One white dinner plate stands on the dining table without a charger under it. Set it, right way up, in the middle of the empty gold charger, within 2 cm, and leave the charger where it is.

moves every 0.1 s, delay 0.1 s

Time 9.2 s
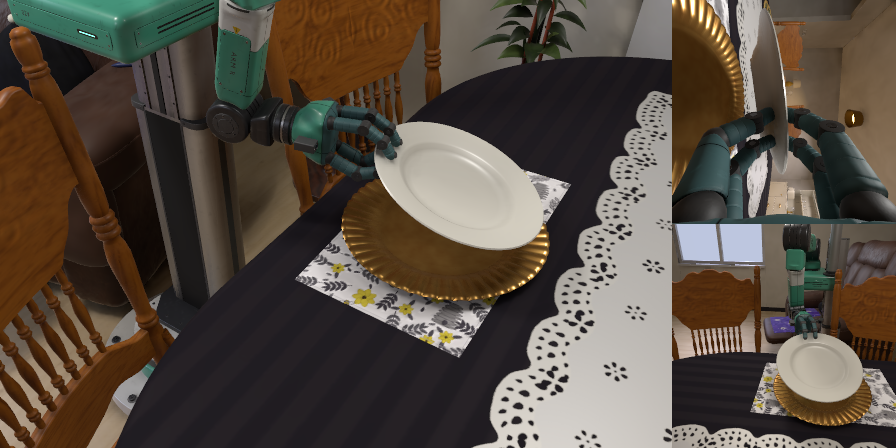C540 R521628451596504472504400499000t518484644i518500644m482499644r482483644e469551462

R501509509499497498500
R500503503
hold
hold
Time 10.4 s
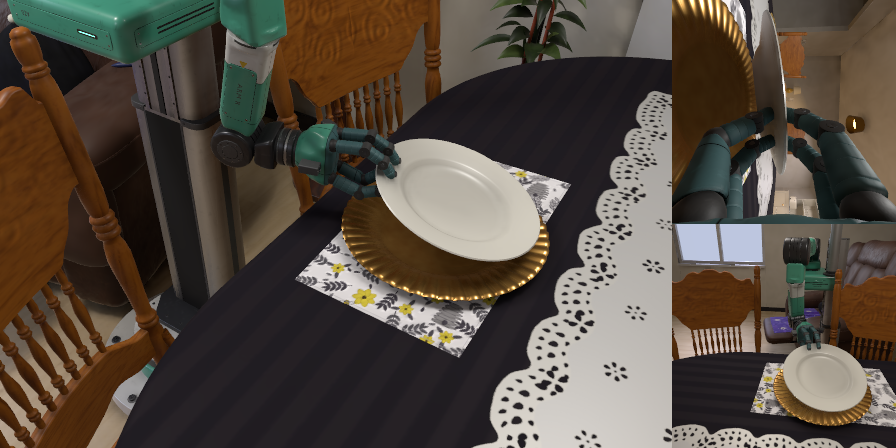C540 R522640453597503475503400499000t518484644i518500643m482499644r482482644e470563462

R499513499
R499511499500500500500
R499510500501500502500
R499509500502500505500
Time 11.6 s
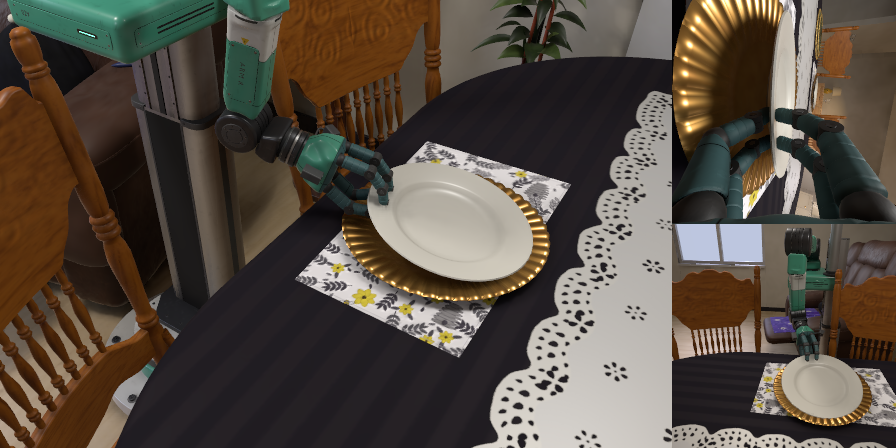C540 R521650453590537476535407491000t518483645i518497641m482496641r482482645e470552463

R500500500500500500500
Rt500522490i500469472
hold
R500500500500500501500t500517493i500475480m500474477r500527488
R501499500501500505500t500506498i500491494m500490493r500510497
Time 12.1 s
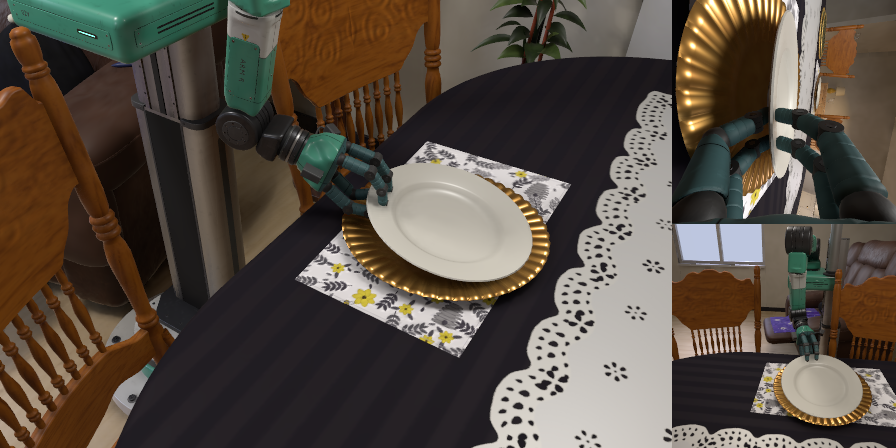C540 R521651453590537476536407490000t519483645i518497641m482496641r482482645e470552463

R502498500502500508500t500499500i500501500m500501500r500499500
R502497500503500510500t500497500i500503500m500503500r500497500
R501499499503500510500t500495500i500505500m500505500r500496500
R501500499503500511500t500482501i500531504m500532504r500483501
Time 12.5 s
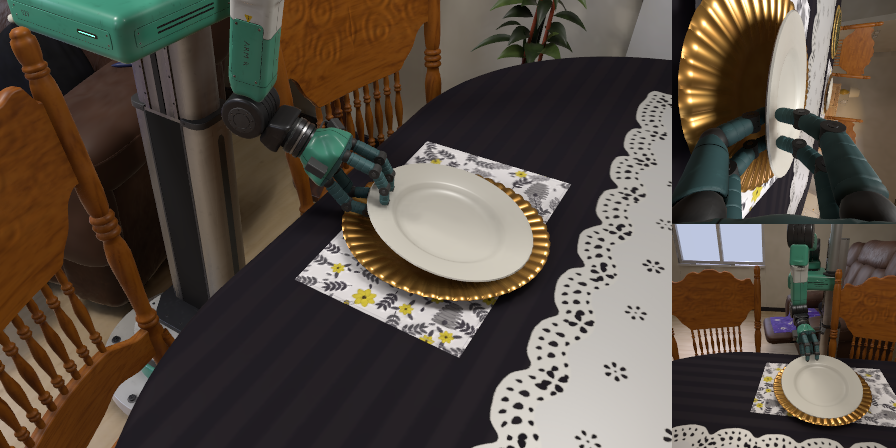C540 R521650453584549477548413488005t519479645i518499641m482498641r482478645e470544466

R501502500503500511500t500476500i500534505m500535505r500477500
R501502500503500510500t500476500i500530504m500531504r500477500
R499502500503500509500t500484499r500484499
R495501501502500507500t500496500i500499501m500498501r500497500
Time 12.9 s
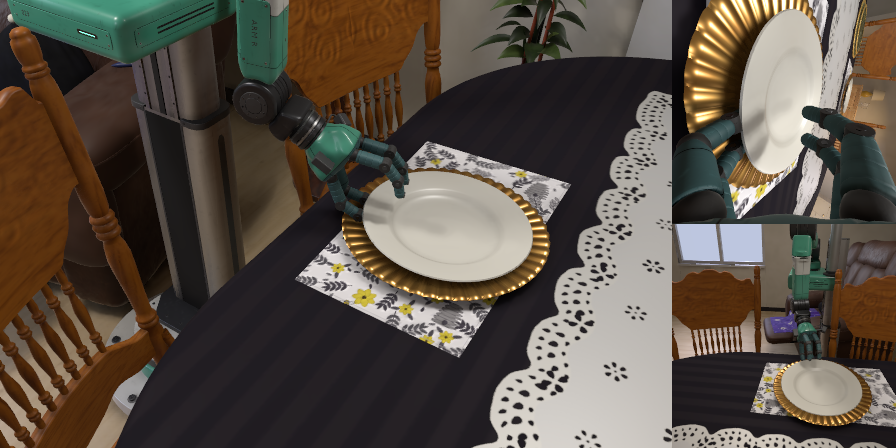C540 R521652452576561479559421484064t519452646i518532646m482532646r482453646e470538468

R491500503t500515499i500480496m500480496r500521498
R487500505501500503500t500531496i500463487m500462487r500542492
R486499504501500502500t500540490i500455476m500455476r500553482
R486497504501500503500t500523494i500474487m500474487r500534488
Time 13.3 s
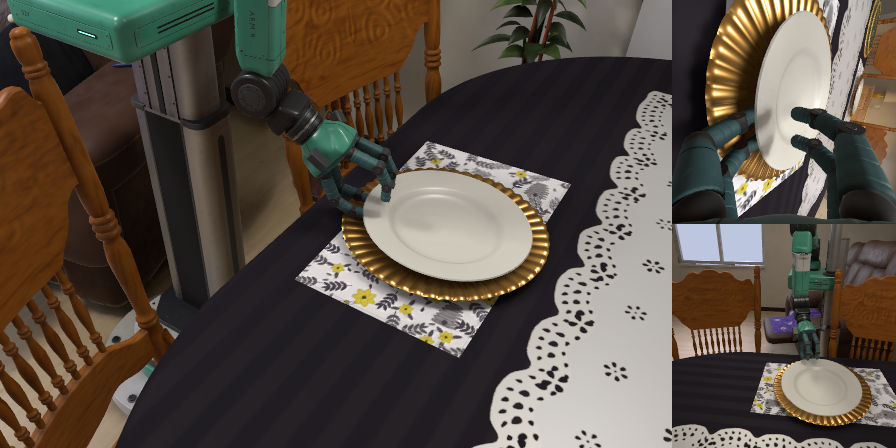C540 R518652454574565480563424484019t518473644i518508640m482508640r482476644e469536468

R486496504501500503500t500484504i500535510m500536510r500478505
R486495504501500504500t500478506i500546513m500545511r500473506
R486493504501500504500t500478505i500550510m500548509r500469505
R486487504501500506500t500493501i500519502m500518502r500482501
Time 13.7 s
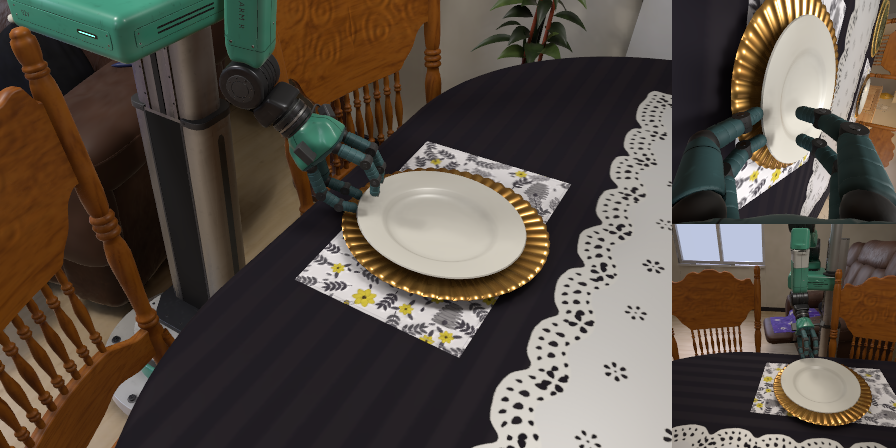C540 R511650455570569481566427482057t519463647i518537647m482537647r482461647e467531468

R487482504502500507500t500501500i500501500m500500499r500499500
R489475503503500508500i500493500m500493500r500507500
R490470503503500509500m500495500r500509500
R493468502502500509500i500497500
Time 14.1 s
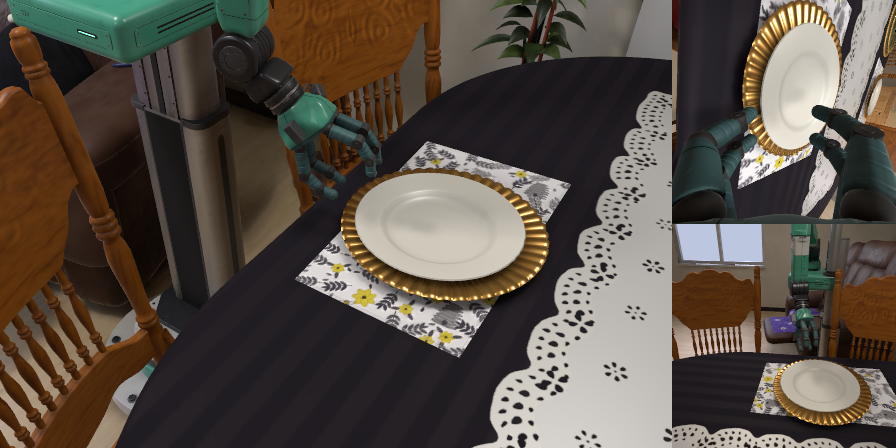C540 R507643456564575483573434481059t519464647i518538647m482538646r482460647e464522470

R495467502502500509500
R496467501503500508500m500499500
R497465501503500507500
R498463501502500507500
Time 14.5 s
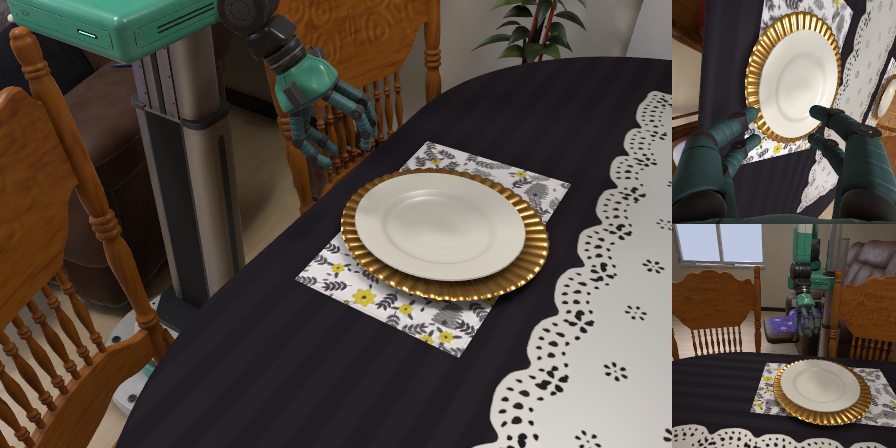C540 R504630457555583486580444479057t519464647i518537647m482537647r482463647e456506477

R500463501502500507500
R500475500
R500491499
hold
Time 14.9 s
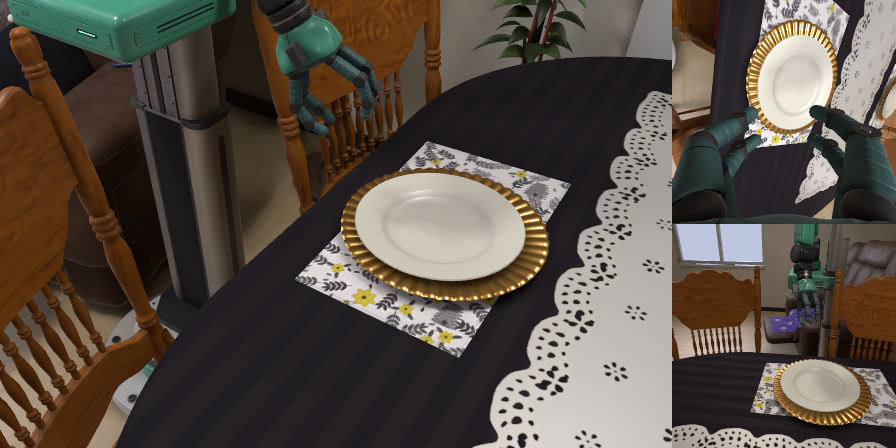C540 R504618458548587487584450478057t519464647i518537647m482536647r482463647e449495484

hold
hold
hold
hold
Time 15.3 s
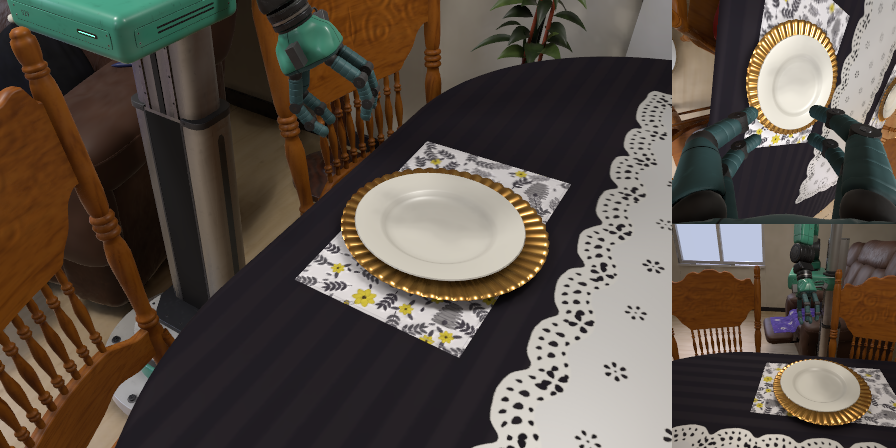C540 R504618457548587487584450478057t519464647i518537647m482536647r482463647e449495484

hold
hold
hold
hold
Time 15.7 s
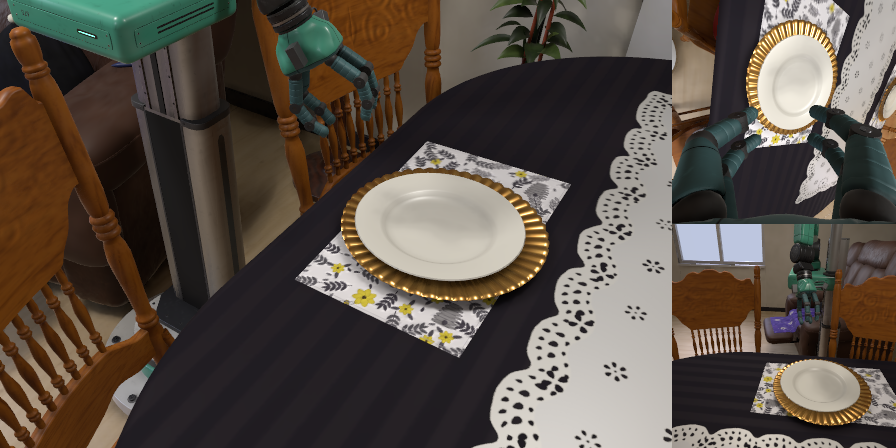C540 R504618457548587487584450478057t519464647i518537647m482536647r482463647e449495484

hold
hold
hold
hold
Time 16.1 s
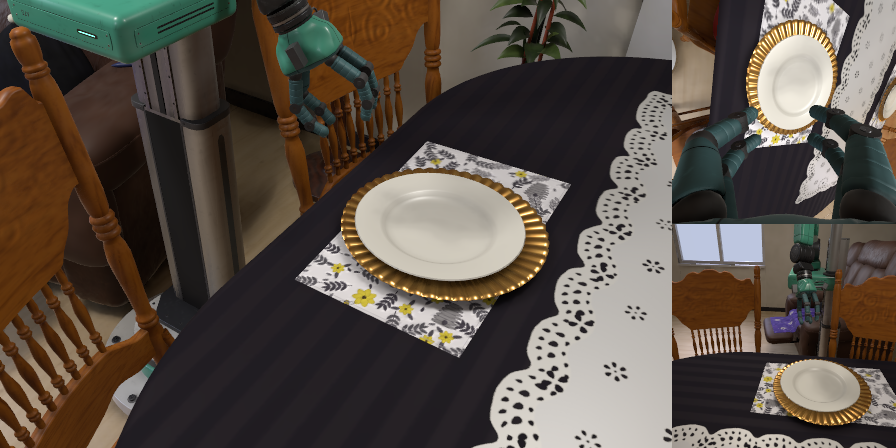C540 R504618457548587487584450478057t519464647i518537647m482536647r482463647e449495484

done
